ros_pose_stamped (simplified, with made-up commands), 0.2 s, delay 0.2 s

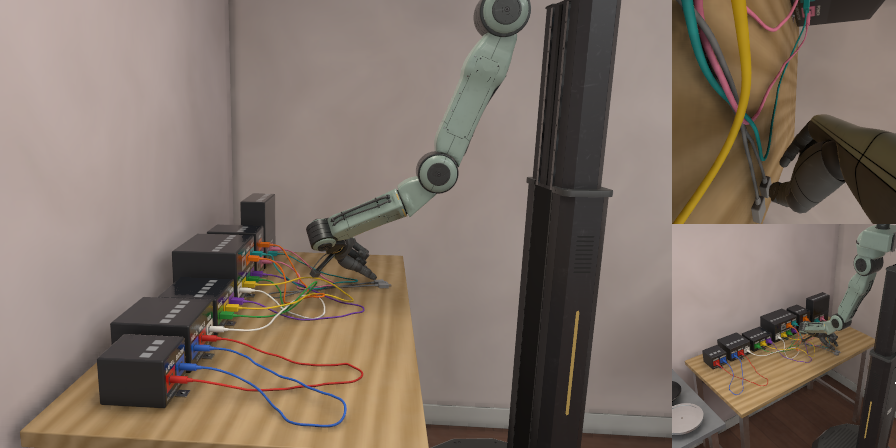R 363 -204 35, -78 -16 -61, 17 -98 4, 15, tips 19 32 149, 20 80 150, 8 52 90, -13 48 79. Base. Camera 535 1437 525, -4 -98 -20, -100 4 1
pose: {position: {x: 0.3627, y: -0.2036, z: 0.0354}, orientation: {x: 0.895, y: 0.068, z: -0.438, w: 0.058}}
gripper: {position: 0.0151}
thumb: {thumb_x: 0.0194, thumb_y: 0.0320, thumb_z: 0.1489}
index: {index_x: 0.0204, index_y: 0.0799, index_z: 0.1505}
middle: {middle_x: 0.0080, middle_y: 0.0525, middle_z: 0.0898}
ring: {ring_x: -0.0135, ring_y: 0.0483, ring_z: 0.0793}
base: {forward: 0.0000, left: 0.0000, turn_left: 0.000}

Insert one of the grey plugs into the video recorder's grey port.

pose: {position: {x: 0.3636, y: -0.2047, z: 0.0164}, orientation: {x: 0.897, y: 0.066, z: -0.435, w: 0.054}}
gripper: {position: 0.0153}
thumb: {thumb_x: 0.0196, thumb_y: 0.0318, thumb_z: 0.1489}
index: {index_x: 0.0202, index_y: 0.0799, index_z: 0.1505}
middle: {middle_x: 0.0080, middle_y: 0.0528, middle_z: 0.0893}
ring: {ring_x: -0.0135, ring_y: 0.0485, ring_z: 0.0787}
base: {forward: 0.0002, left: 0.0000, turn_left: 0.000}
